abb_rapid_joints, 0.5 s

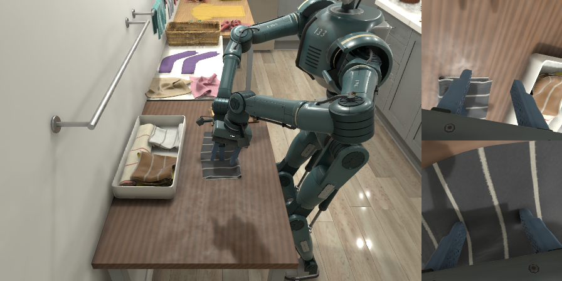R joints 82 -9 -123 67 -85 58 -103, 430 77 14, 0 0 -100, 0 -100 0, 72. L joints 102 69 -116 119 -107 66 -36, 434 306 172, 27 1 -96, 96 -1 27, 53. Torso joints 456. Base. Camera 464 1062 819, 1 -80 -61, -100 0 -2
T_ROB_R: MoveAbsJ [82.2,-8.6,-122.7,66.9,-84.8,58.1,-103.5], vmax, fine, tool0;
T_ROB_R: g_MoveTo 71.8;
T_ROB_L: MoveAbsJ [101.9,69.2,-115.6,119.3,-106.6,66.1,-36.3], vmax, fine, tool0;
T_ROB_L: g_MoveTo 52.7;
Set_torso [455.7];
Set_base [0.0,0.0,0.0];

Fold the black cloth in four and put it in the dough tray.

T_ROB_R: MoveAbsJ [81.6,-8.8,-123.0,66.3,-85.0,57.7,-103.6], vmax, fine, tool0;
T_ROB_R: g_MoveTo 56.2;
T_ROB_L: MoveAbsJ [102.0,69.1,-115.6,119.1,-106.4,66.2,-36.4], vmax, fine, tool0;
Set_base [0.0,0.1,0.0];
